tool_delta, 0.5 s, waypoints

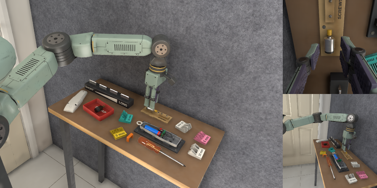R 97 547 792, 0 100 0, -54 0 -84, 36. Camera 1406, 5 55 84, 100 -9 0

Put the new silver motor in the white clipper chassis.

R499499525500500500495
